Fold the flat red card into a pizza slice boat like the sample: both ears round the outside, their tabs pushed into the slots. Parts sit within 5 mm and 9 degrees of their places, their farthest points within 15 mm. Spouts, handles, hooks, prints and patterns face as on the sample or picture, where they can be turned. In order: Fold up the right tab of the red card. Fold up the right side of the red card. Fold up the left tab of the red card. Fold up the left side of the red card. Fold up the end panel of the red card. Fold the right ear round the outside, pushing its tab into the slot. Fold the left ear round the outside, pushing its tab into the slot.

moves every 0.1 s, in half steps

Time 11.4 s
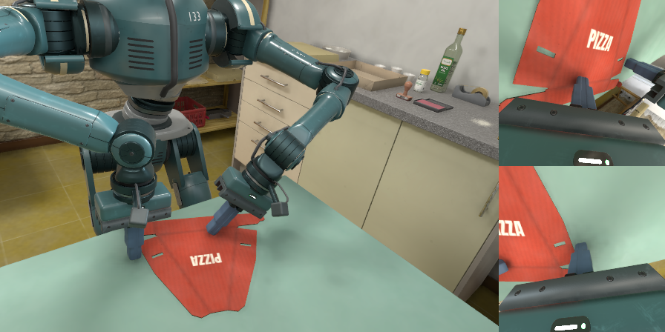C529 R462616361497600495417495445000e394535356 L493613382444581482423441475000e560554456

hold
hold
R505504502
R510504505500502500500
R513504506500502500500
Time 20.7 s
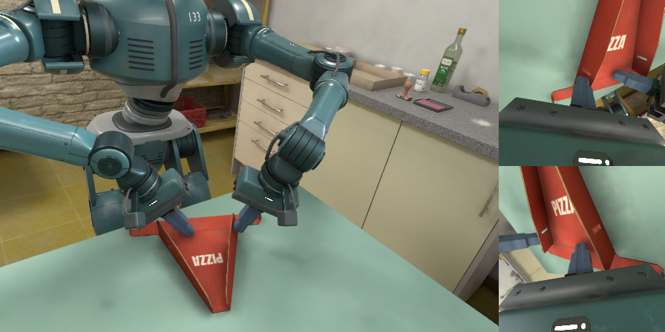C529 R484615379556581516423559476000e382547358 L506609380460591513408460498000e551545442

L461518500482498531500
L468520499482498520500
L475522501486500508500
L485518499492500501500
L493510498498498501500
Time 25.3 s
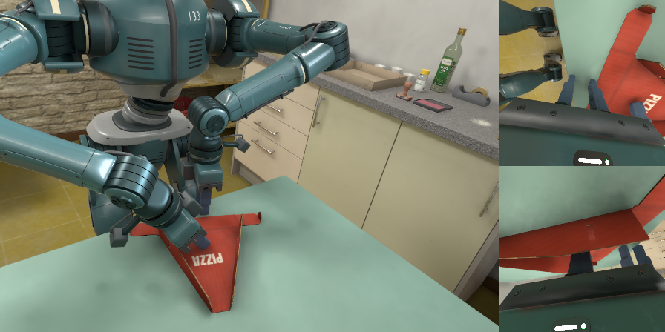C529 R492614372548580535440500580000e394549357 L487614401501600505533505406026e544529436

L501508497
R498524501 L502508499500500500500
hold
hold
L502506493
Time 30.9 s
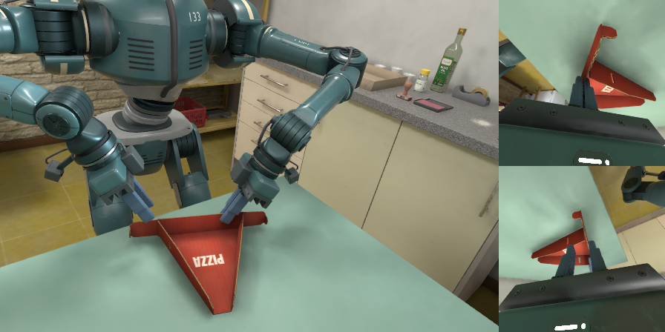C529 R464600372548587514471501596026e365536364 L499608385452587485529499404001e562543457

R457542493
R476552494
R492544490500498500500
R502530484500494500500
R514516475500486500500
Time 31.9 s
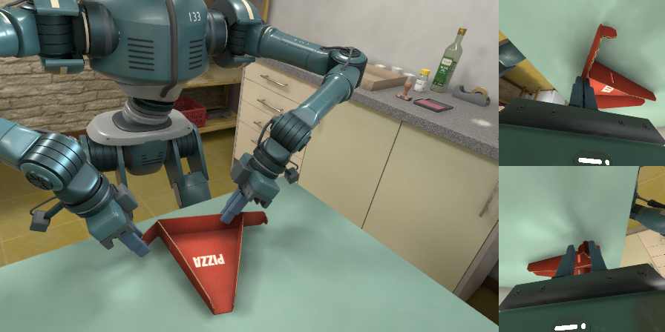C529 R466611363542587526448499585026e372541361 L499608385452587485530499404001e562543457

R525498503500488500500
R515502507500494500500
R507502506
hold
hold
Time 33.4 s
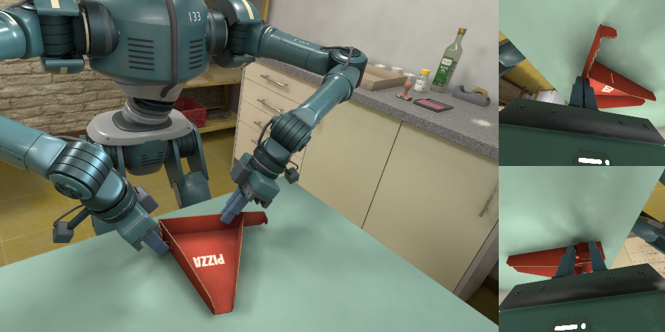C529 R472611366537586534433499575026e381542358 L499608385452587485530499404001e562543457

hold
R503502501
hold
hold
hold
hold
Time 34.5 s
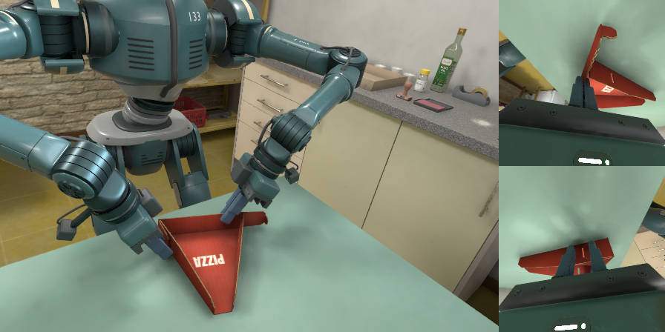C529 R474612364541587529444499583026e381542358 L499608385452587485529499404001e562543457

R516500509
R514498510
hold
R500498500
R491500493
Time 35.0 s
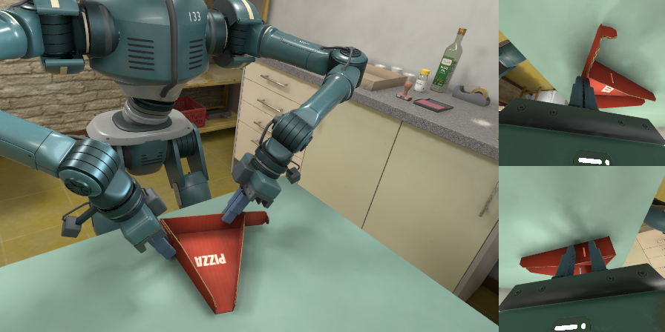C529 R476611364541587528445499584026e382541358 L500608386452587485529499404001e563543457

R488502492
hold
hold
hold
R501472502 L498504501500502500525
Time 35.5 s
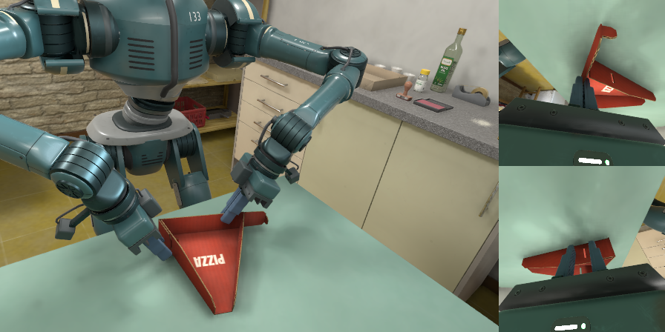C529 R474612363541587528445499584026e381542358 L499608385452587485530499404001e562543457

R504448505 L498500501
R513442512500506500500 L507480502
R523456521500512500500e507472497 L519458504e504490505
R543484535500514500500e529480491 L539454507e516474524
R559512544500516500500e553494488 L560466511e520478535
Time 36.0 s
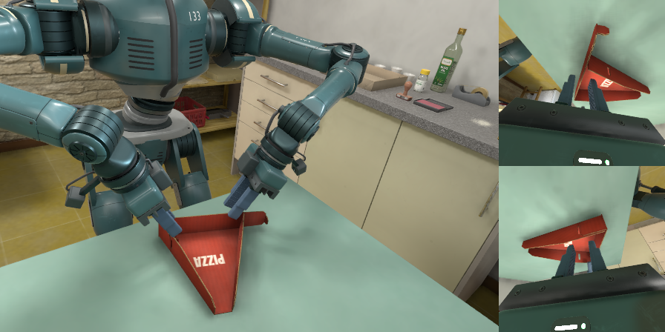C529 R479601367544587525451500587026e383536358 L503602386452587485529499404026e564540460

R558542536500516500500e558508489 L580490514
R546558521500514500500 L587514516
R527556509 L563536514
R514546503500504500500 L531550508
R504534500 L512544498502502499500
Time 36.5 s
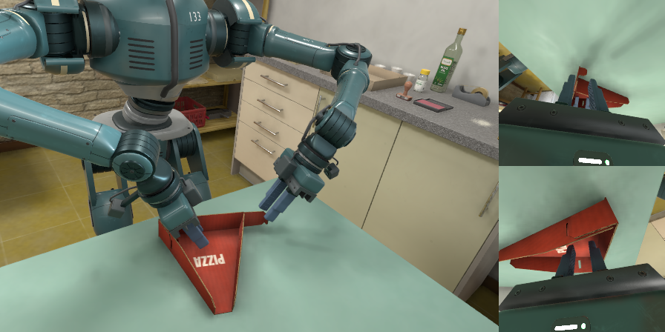C529 R490613373545587520460499592026e394540356 L520606389452586485529499404026e568542468

R500528500 L506530489502506499500
R499522498 L503514473500514500500
R497526499 L500508461500522500500
R497526499501500502500 L493502453500526500500
L484502457500528500500
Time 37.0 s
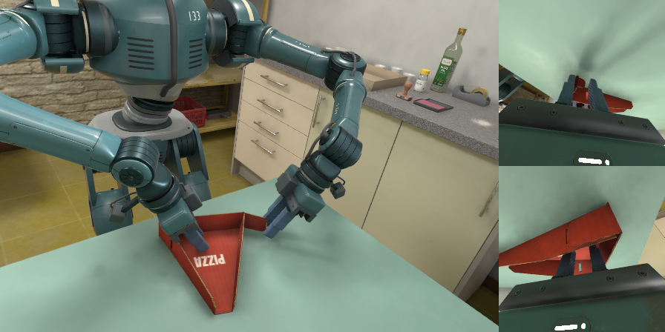C529 R490615373547586520460500592026e394541356 L520610382450587493514500401026e563546458

L476502466500524500500
L476500475500520500500
L480500486500512500500
L485502495500506500500
L493502498
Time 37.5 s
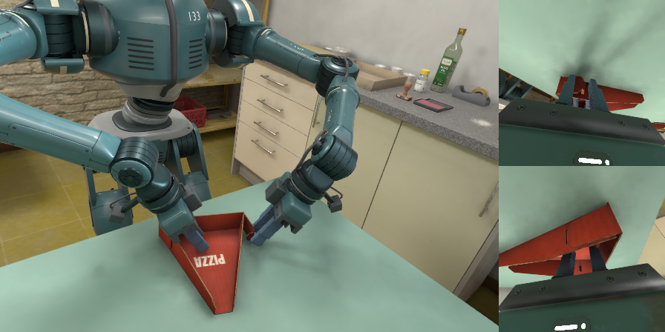C529 R490615373547586520460500592026e394542356 L515610377450587500499500400026e556548449

L497502499500502500500
hold
hold
hold
L497502499500506500500
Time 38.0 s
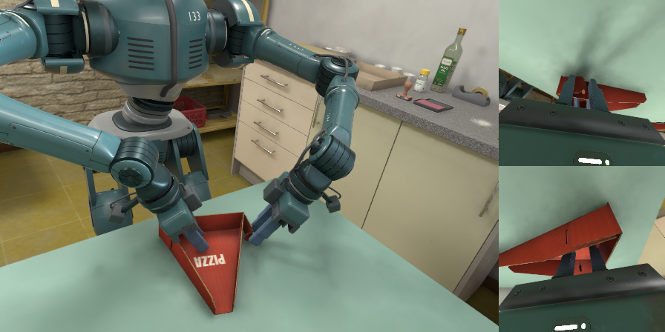C529 R490615373547586520460500592026e394542356 L514610378450587501497499400026e556548449

L492502501501512502500
L490502502501514502500
L494502500500514500500
L496502500500510500500
L495502498500506500500
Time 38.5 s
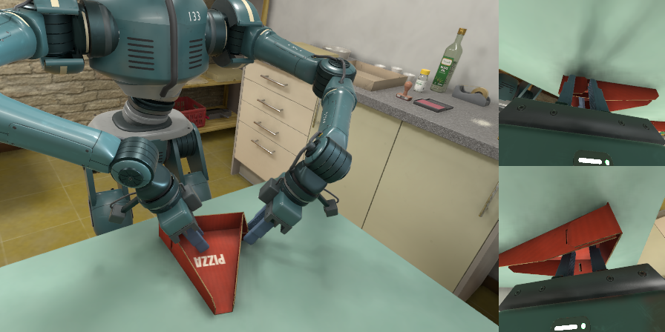C529 R490615373547586520460500592026e394542356 L512610378450586506486499401026e554548447

hold
L499502498
hold
hold
hold
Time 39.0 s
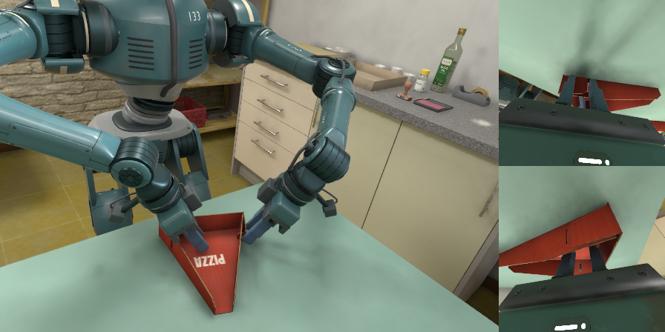C529 R490615373547586520460500592026e394542356 L512610378450587507485499401026e554548447

L500502489501490502500
L499502481501478502500
L497502482500478500500
L494502485500484500500
L486502490
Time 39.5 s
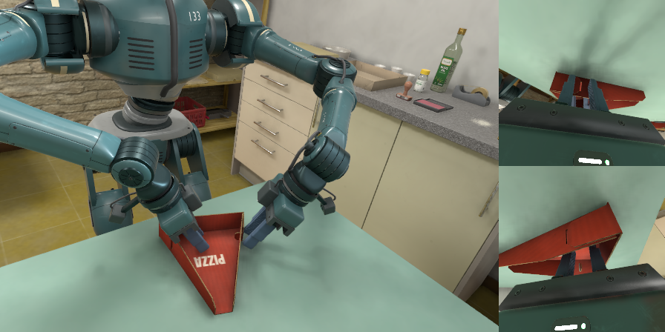C529 R490615373547586520460500592026e394542356 L511610375450587499500499400026e555548447

L481502496501496502500
L482502498
hold
L495502498501502502500
L506502498
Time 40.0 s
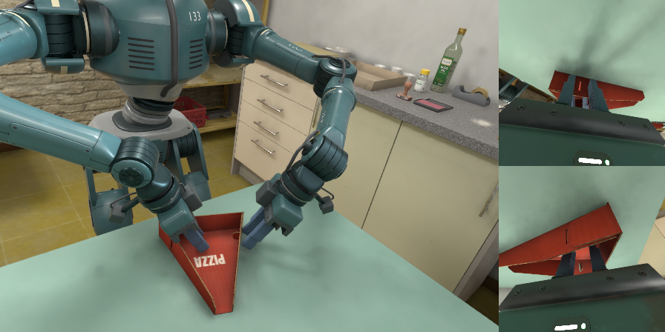C529 R490615373547586520460500592026e394542356 L511610375450587499501499400026e555548447

L508502499
L508502499
R497526499
hold
R497524499 L501500497
R497508499 L501488497
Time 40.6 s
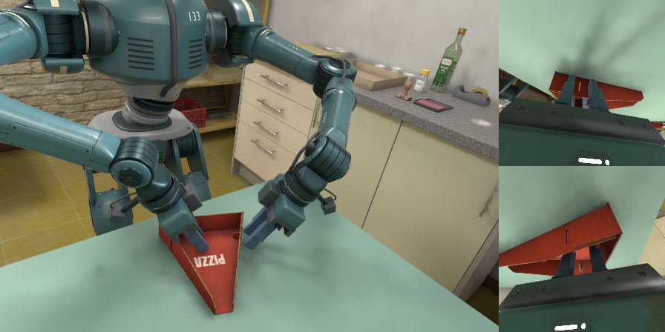C529 R490615373547586520460500592026e394542356 L512610375450586499501499400026e555548447

R497488499 L502472499
R490458495 L505456502
R480428493 L511448506e511468511
R465422492 L521446509e512466510
R458428490 L527448509e513468512
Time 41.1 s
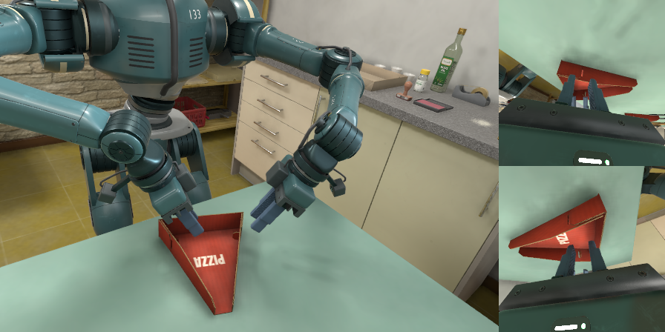C529 R486602372546586520461500592026e388535357 L514599376450586499501499400026e557541449

R451438491e443472513 L527452509
R452440493 L524452508
R457454495 L518462508
R466468494 L513474506
R479480495 L507484502
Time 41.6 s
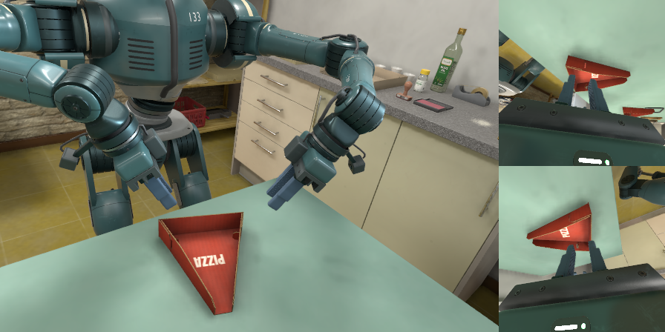C529 R475588370546586520461500592026e375530360 L520588378450586499501499400026e560536453

R489490498 L504494500
R496496500
hold
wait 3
L500500500
L499500503
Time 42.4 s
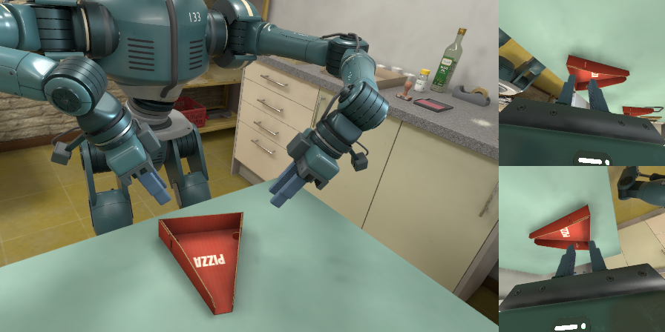C529 R473587369546587520461499592026e373530361 L521587378450586499501499400026e560535453

hold
L500500500
hold
hold
hold
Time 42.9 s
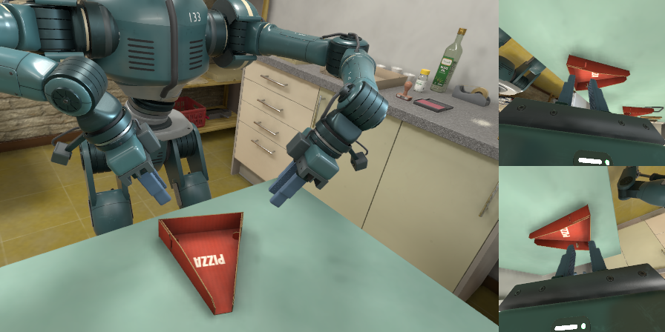C529 R473587369546587520461499592026e373530361 L521587378450586499501499400026e560535453

hold
hold
hold
hold
hold
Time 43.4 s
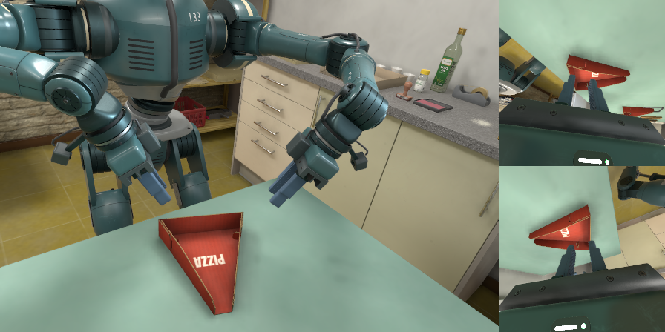C529 R473587369546587520461499592026e373530361 L521587378450586499501499400026e560535453

done
